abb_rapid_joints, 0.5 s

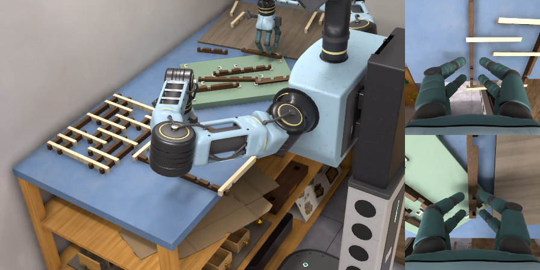R joints 77 67 -77 72 -95 93 -88, 497 -483 867, -5 0 -100, 3 -100 0, 26, tips 19 -21 131, 19 21 131, -19 21 131, -19 -21 131. L joints 118 66 -114 131 -83 79 -28, 383 210 922, 8 -5 -100, -1 -100 5, 22, tips 19 19 131, 19 -19 131, -19 -19 131, -19 19 131. Torso joints 625. Base. Camera -421 1205 1911, 48 -64 -60, -83 -56 -6
T_ROB_R: MoveAbsJ [77.3,67.1,-76.5,72.1,-95.1,92.9,-87.5], vmax, fine, tool0;
T_ROB_R: g_MoveTo 25.6;
T_ROB_R: Set_thumb [18.6,-20.9,131.4];
T_ROB_R: Set_index [18.6,20.9,131.1];
T_ROB_R: Set_middle [-18.6,20.8,131.4];
T_ROB_R: Set_ring [-18.6,-20.6,131.2];
T_ROB_L: MoveAbsJ [118.3,66.1,-114.1,130.8,-83.2,79.4,-28.1], vmax, fine, tool0;
T_ROB_L: g_MoveTo 22.2;
T_ROB_L: Set_thumb [18.6,19.3,130.6];
T_ROB_L: Set_index [18.6,-19.1,131.3];
T_ROB_L: Set_middle [-18.6,-19.1,131.2];
T_ROB_L: Set_ring [-18.6,19.4,131.3];
Set_torso [624.6];
Set_base [0.0,0.0,0.0];

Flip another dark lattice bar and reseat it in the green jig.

T_ROB_R: MoveAbsJ [75.3,64.4,-77.2,68.3,-95.7,89.7,-87.7], vmax, fine, tool0;
T_ROB_R: g_MoveTo 25.8;
T_ROB_R: Set_thumb [18.6,-21.5,131.4];
T_ROB_R: Set_index [18.6,21.0,131.1];
T_ROB_R: Set_middle [-18.6,20.9,131.3];
T_ROB_L: g_MoveTo 22.4;
T_ROB_L: Set_thumb [18.6,20.2,130.6];
T_ROB_L: Set_index [18.6,-18.9,131.3];
T_ROB_L: Set_middle [-18.6,-19.0,131.2];
T_ROB_L: Set_ring [-18.6,19.2,131.2];
Set_base [0.0,0.1,0.0];
